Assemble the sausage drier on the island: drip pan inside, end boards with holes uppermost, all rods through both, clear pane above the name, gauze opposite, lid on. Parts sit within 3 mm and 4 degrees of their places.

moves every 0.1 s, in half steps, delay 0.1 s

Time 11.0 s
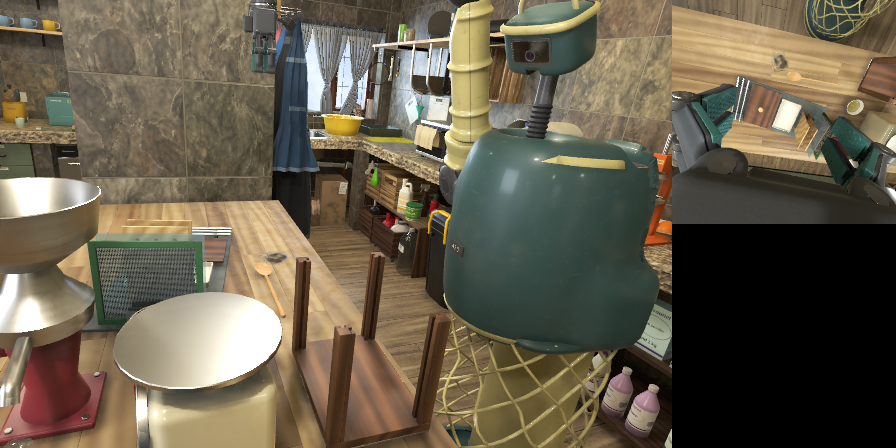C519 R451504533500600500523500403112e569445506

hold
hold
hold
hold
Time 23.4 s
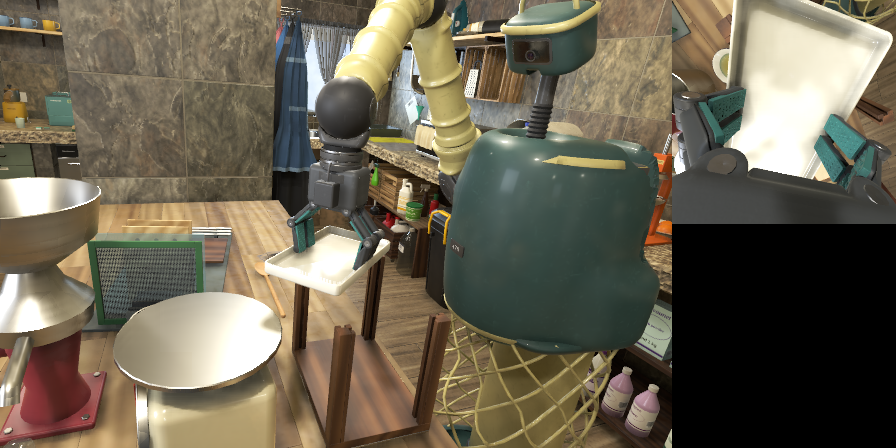C519 R503570398500600500588500453104e542458498

R510498502500486500500
R516498507500474500500
R522500511500468500500
R524498511500466500500
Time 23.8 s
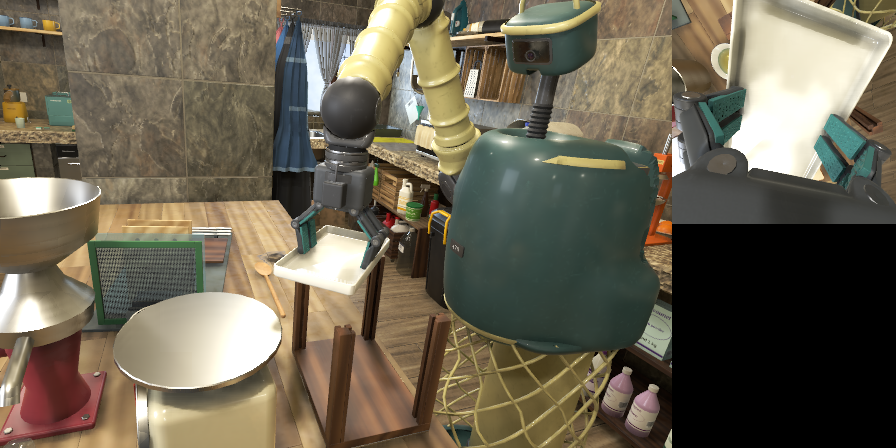C519 R505570399500600500594500465104e541458500

R526498510500464500500
R526498510500464500500
R524500511500464500500
R524500511502464499500
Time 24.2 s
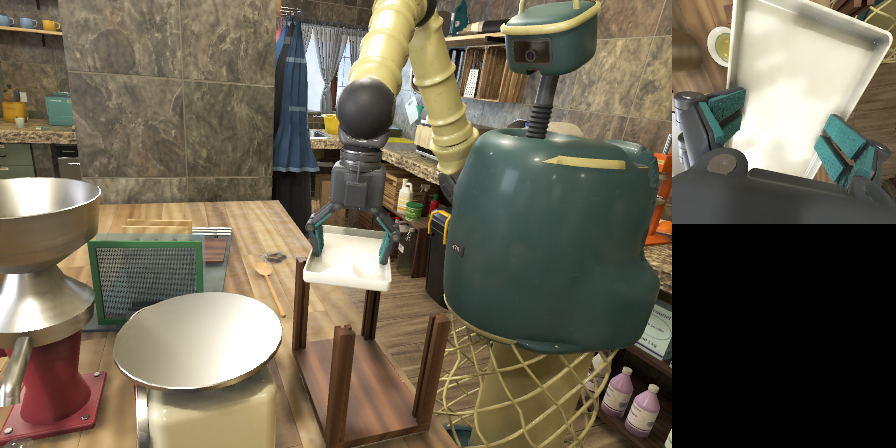C519 R511570401500600500600500492104e538458505

R525498508500464497500
R523498510500466497500
R520500509500470500500e479508519
R516504507500476500500
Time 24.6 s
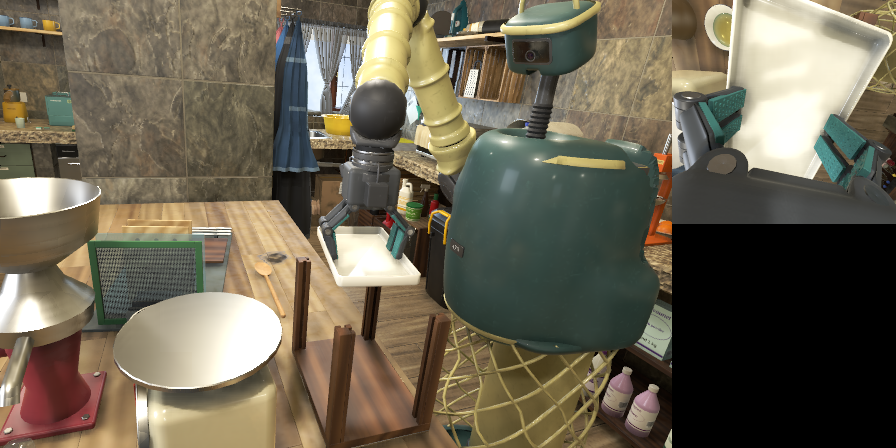C519 R516570403501600500598499520104e534459510

R513524503500484500500
R506546501500492500500
R502572499
R500588500
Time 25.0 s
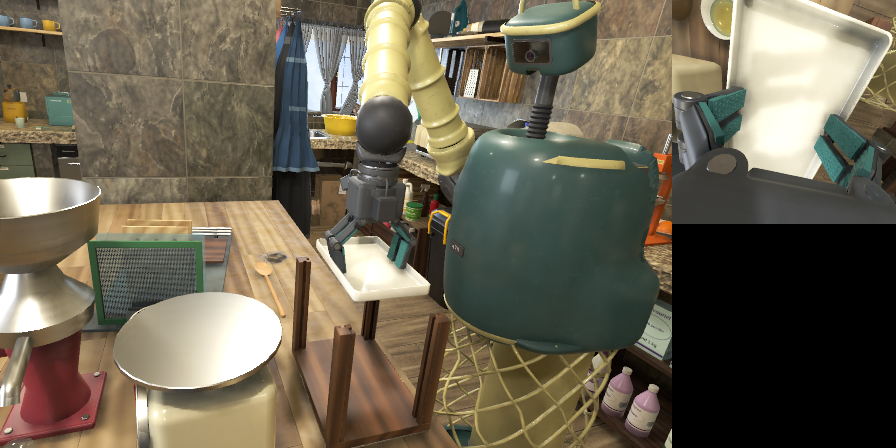C519 R518578404501600500595499530104e531461510

R500596500
R500596500
R501596502e478534456
R500596500
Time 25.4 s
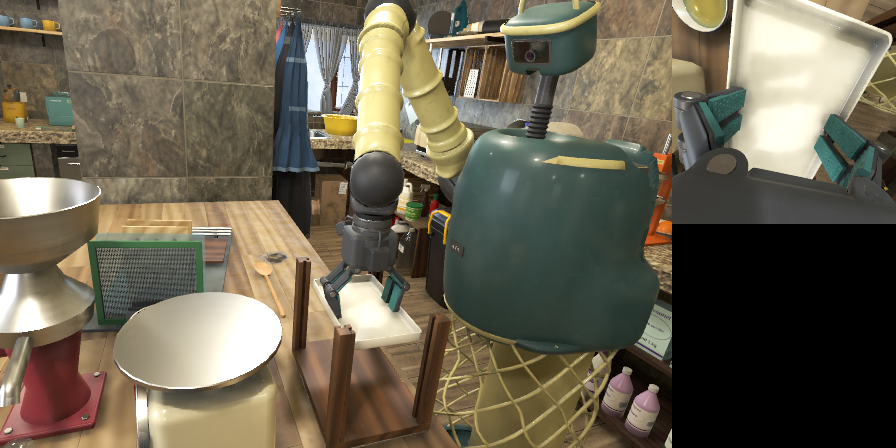C519 R518600404501600500595499530104e527467500

R498596501
R500594500
R501588502
R501578502
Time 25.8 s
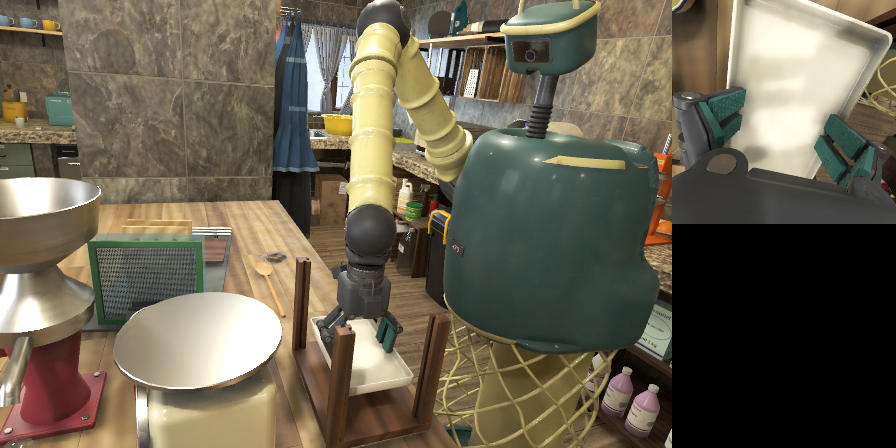C519 R518621404501600500595499530104e523476490

R500558500
R500540500
R500518500
R500504500
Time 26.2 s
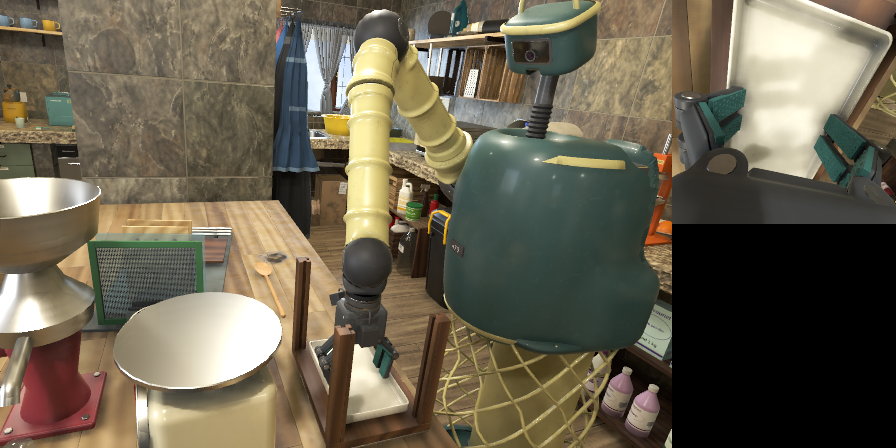C519 R518633404501600500595499530104e521482481

hold
hold
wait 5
R500498500500500500490
R500498500500500500490
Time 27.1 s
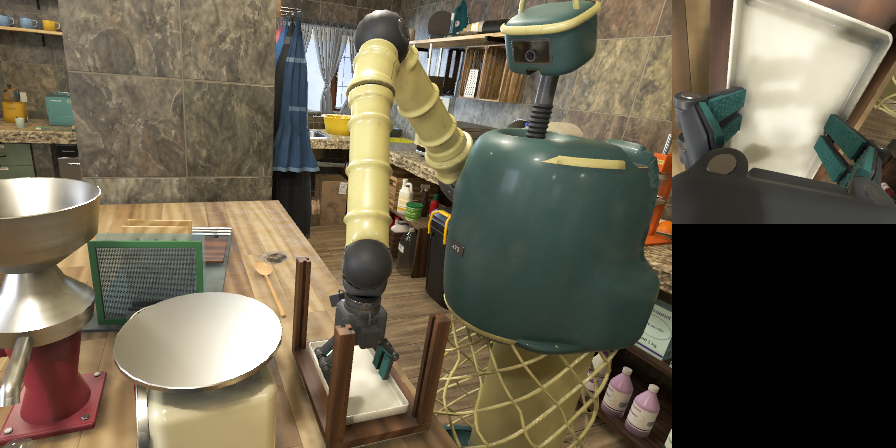C519 R518633404501600500595499530104e522482481

R500498500500500500490
R501500502500500500487
hold
hold
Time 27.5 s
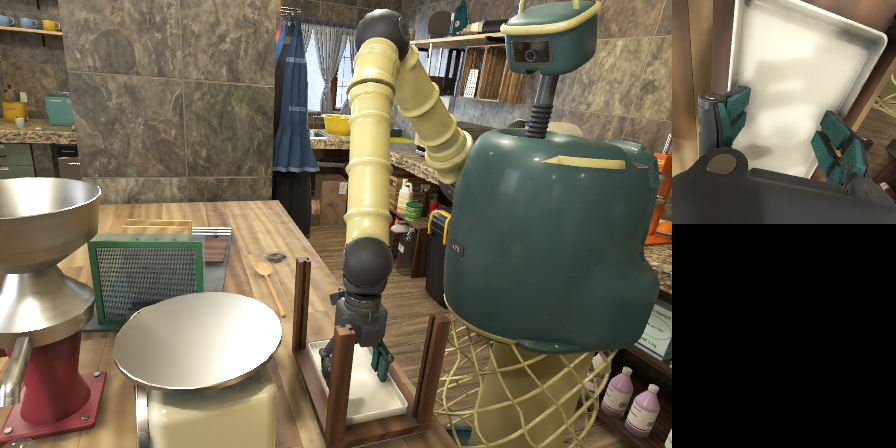C519 R518632404501600500595499530086e522482481

R500498500
R500466500
R502430499e501470543
R503406500
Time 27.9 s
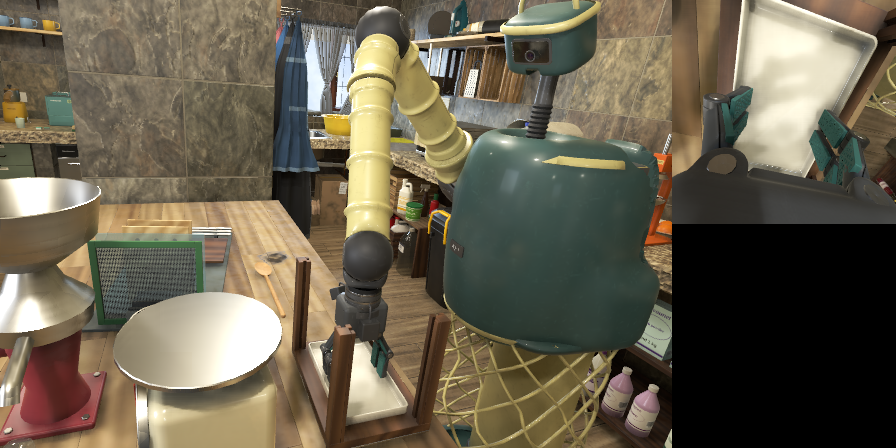C519 R518627404501600500595499530085e522480483

R501418502
R500460500
hold
R499502498
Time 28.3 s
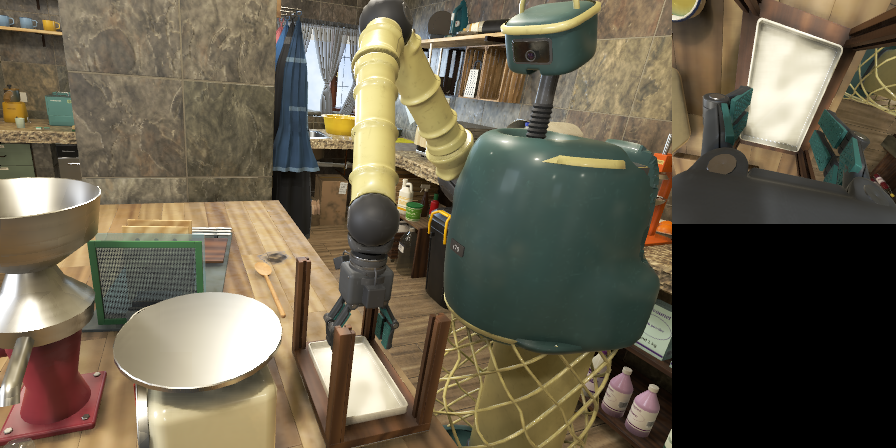C519 R518614404501600500595499530085e524473492

hold
hold
R500462500500500500460
R500426500500500500460
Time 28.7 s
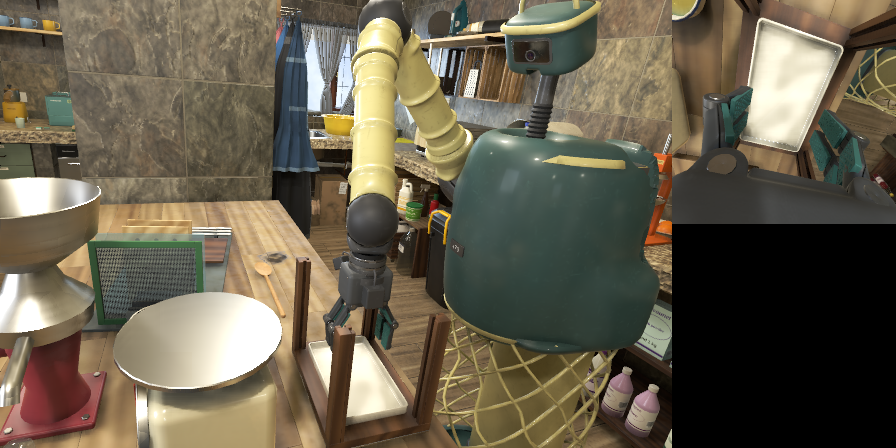C519 R518613404501600500595499530085e524473492

R501404502500500500460
R504396502
R500392500
R496396501502502499460e513472548
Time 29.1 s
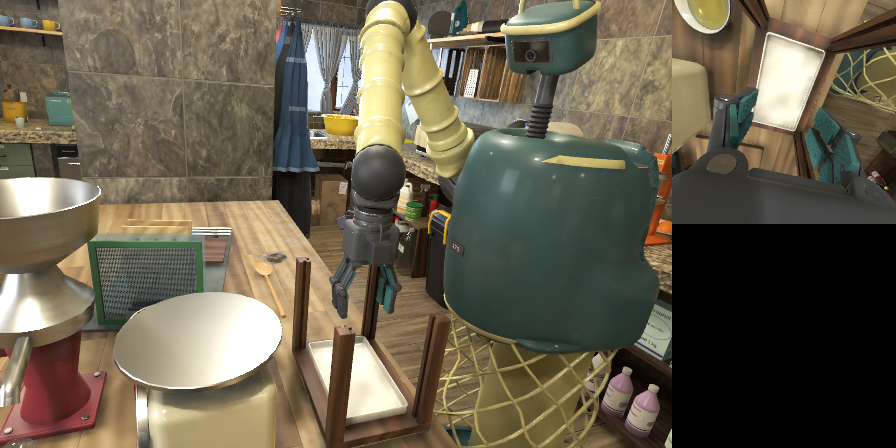C519 R518591404501600499595499530062e528466502

R482400509502508499478e510476551
R468408521500514500500e510478551
R445430534500522500500
R429454542502530499500
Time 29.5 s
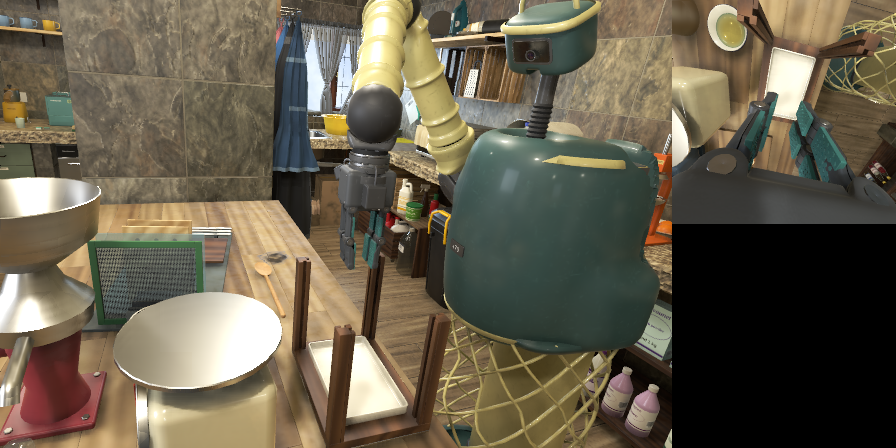C519 R513570407501600499597500522028e531460513

R415476548502534499500
R412492550501536502500
R413498552501538502500
R413498552500538500500
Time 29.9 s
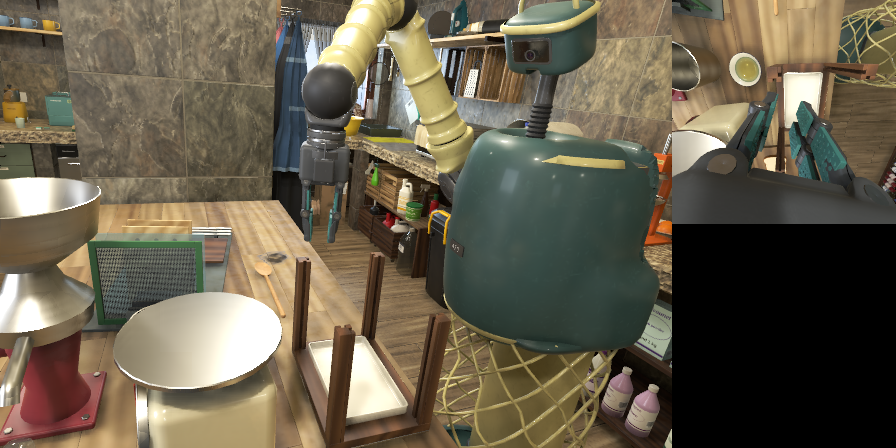C519 R495566418501600500600499496028e531458522

R412500553500536500500
R412500553501536502500e486506521
R413500552501536502500
R413500552501536502500
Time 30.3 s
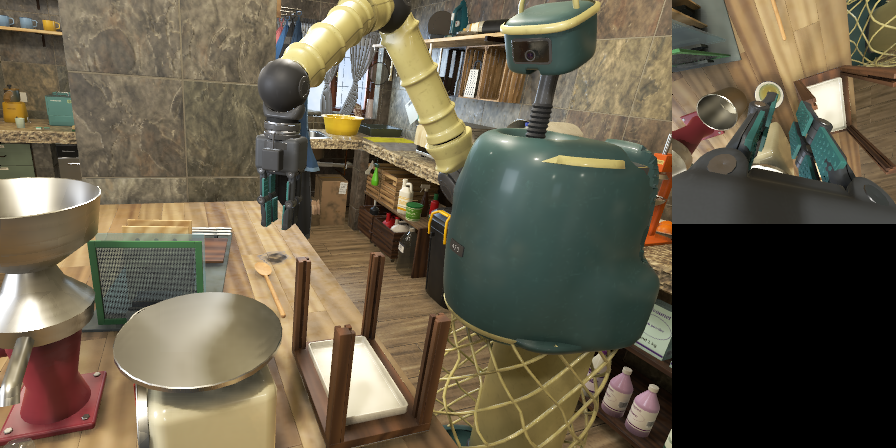C519 R475566430501600499595499468028e528459527

R413498552501538502500
R413500552501538502500
R413500552501536502500
R413500552500536500500
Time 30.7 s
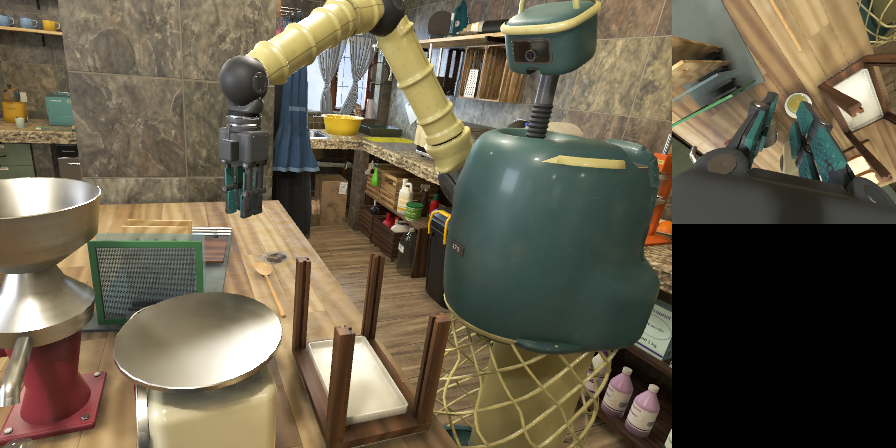C519 R456566442501600500582499442028e525461530

R413500552501536502500
R413500552501536502500e474520503
R412500550501536502500e471524505
R412500553501536502500
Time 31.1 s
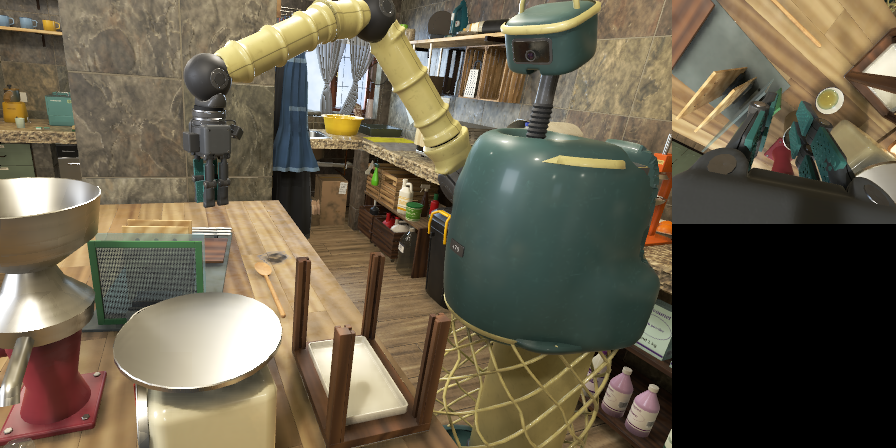C519 R437566454501600500563499422028e520465532

R413500552501538502500
R415498551501538502500
R415500551500536500500
R415502551501534502500
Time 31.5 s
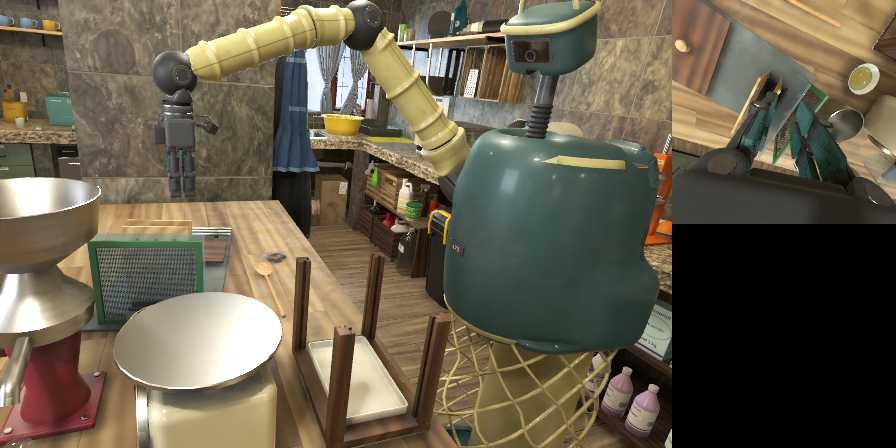C519 R417565466501600500538500407028e513471531

R427510543501530502500
R444520532500524503500
R467532519500516503500
R485538510
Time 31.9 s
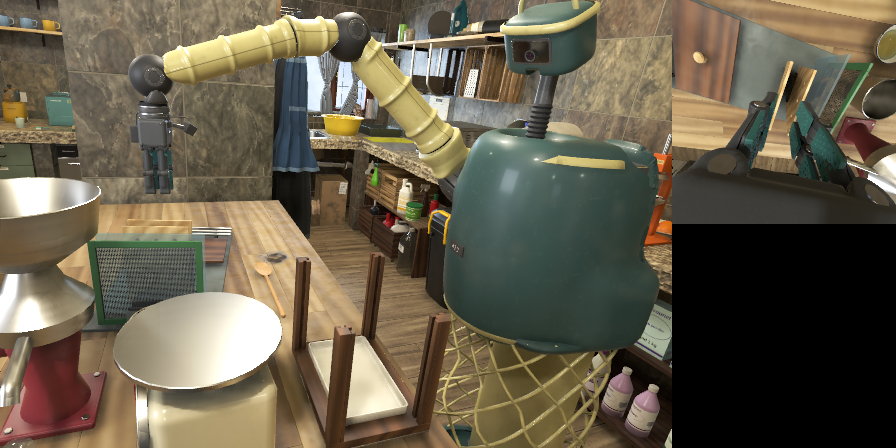C519 R403569475501600500518500402028e506478530

R494524502501502502500
hold
R503498497500500500500
hold
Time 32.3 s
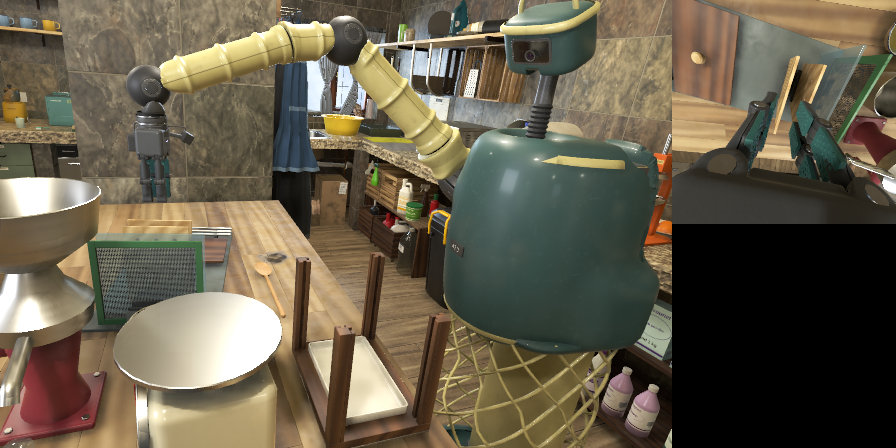C519 R401573476501600500516500401028e504480529

hold
hold
hold
hold
R500500500
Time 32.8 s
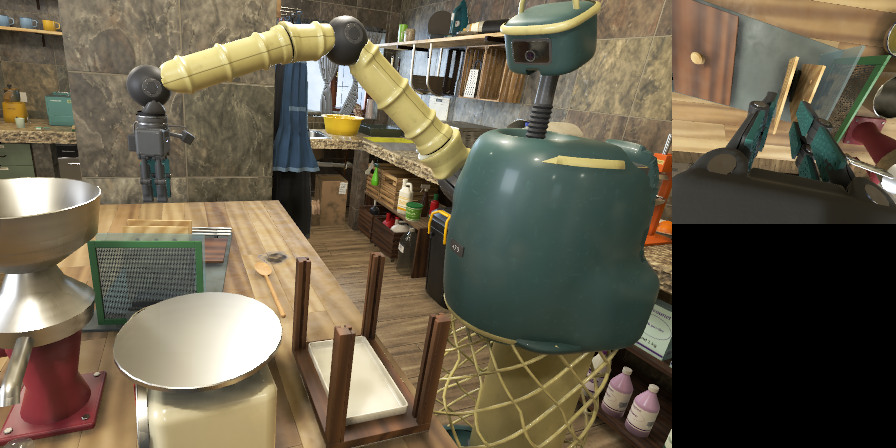C519 R401573476501600500516500401028e504480530

R500504500
R500530500
R502562499e483520504
R502580499
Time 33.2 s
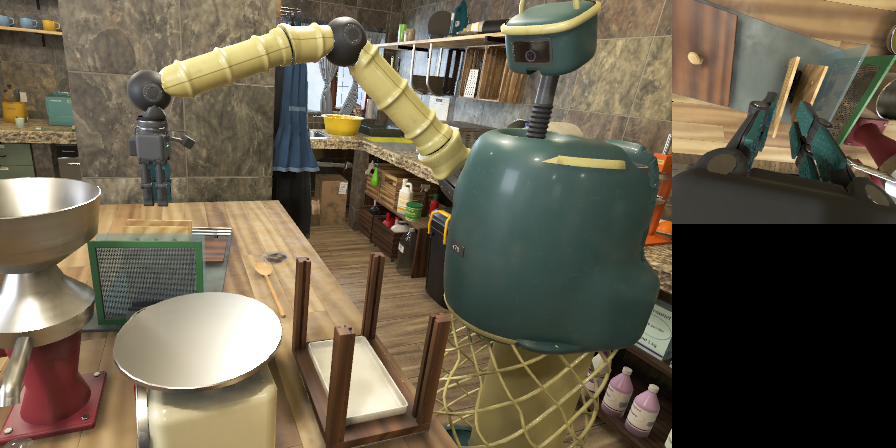C519 R402578476501600500516500401028e503481529

R500580500
R502564499
R502546499
R503524500
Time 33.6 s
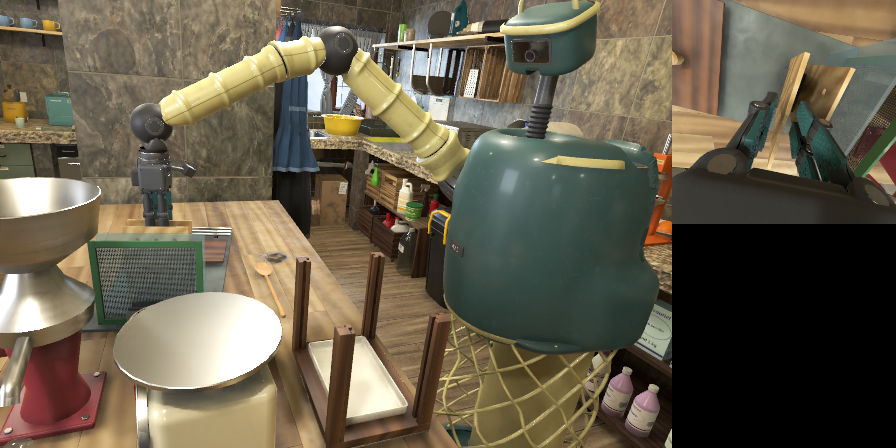C519 R402594476501600500516500401028e498486529

R501508502
hold
hold
hold
hold
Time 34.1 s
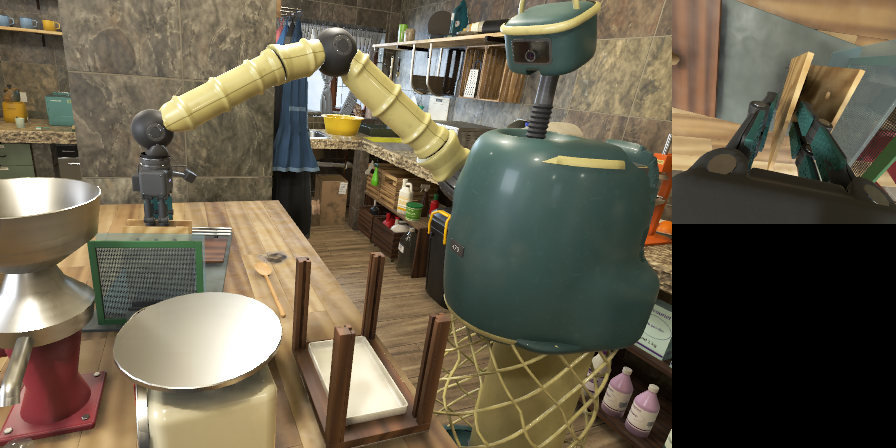C519 R402596476501600500516500401028e498487529

R502500499500500500472
hold
hold
hold
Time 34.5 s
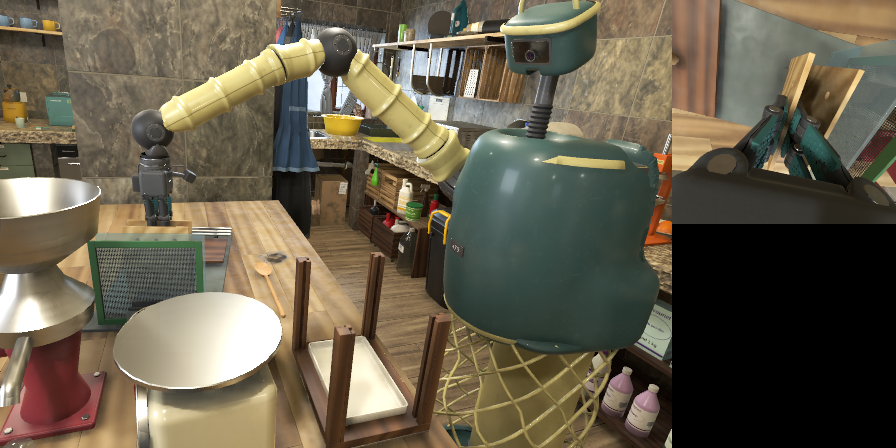C519 R402596476501600500516500401004e498487529

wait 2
R500462500
R500424500
R503398500
R503392500e523470510
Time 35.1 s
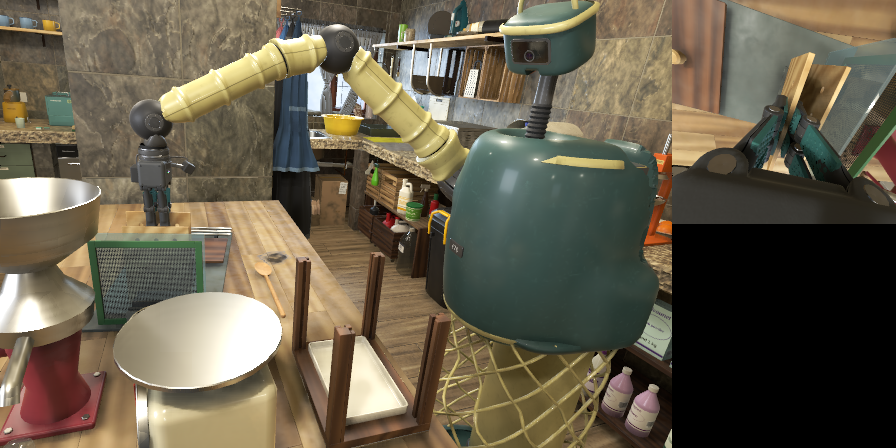C519 R401588476501600500516500401005e500485529

R502390499
R503394497
R511394491
R519394485
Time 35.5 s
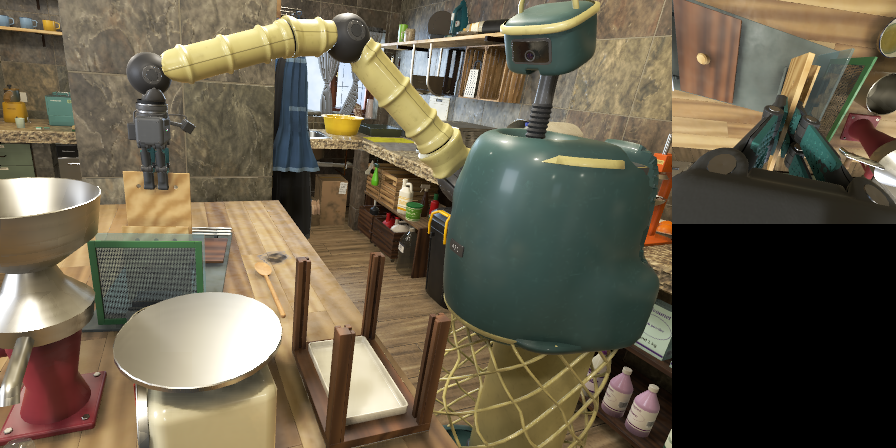C519 R402564476501600500516500401005e506478530

R531400475500498500500
R542410466e535468492
R557424456500498500500
R568438448
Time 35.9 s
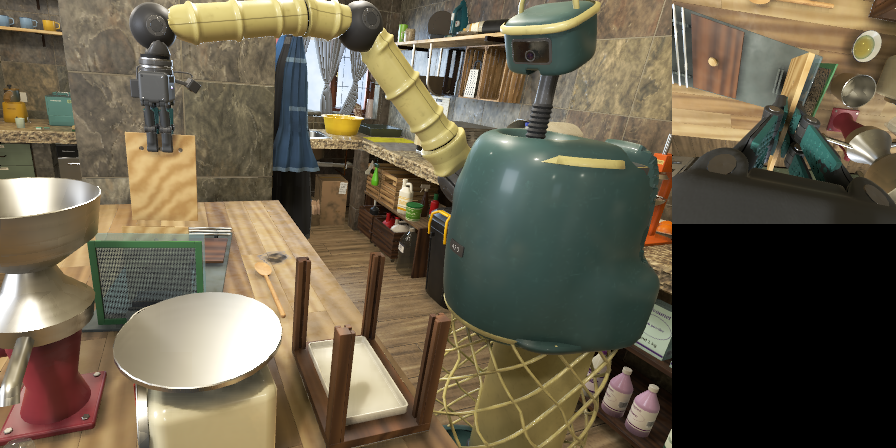C519 R408542471500600500517500401005e513470529

R578454440502498499500
R581470435502496499500
R583484433
R585494434499498498500
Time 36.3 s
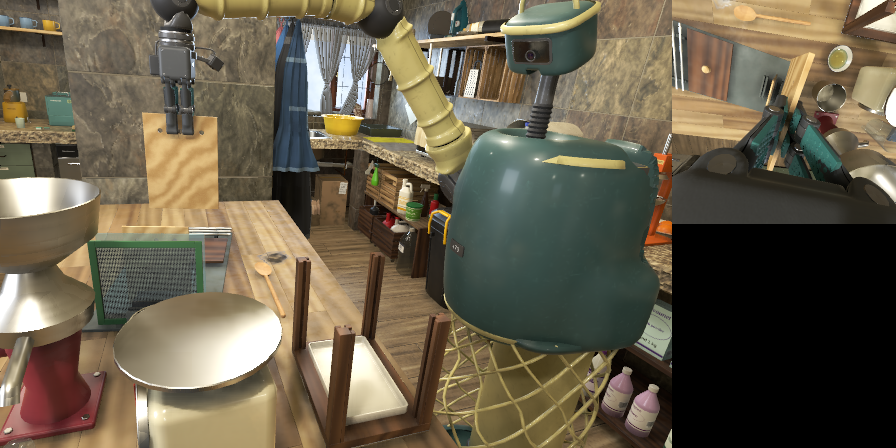C519 R424532458500600501519501402005e525462524

R585498434499496498500e543476483
R584498432e542478482
R584500432499496498500
R585500434
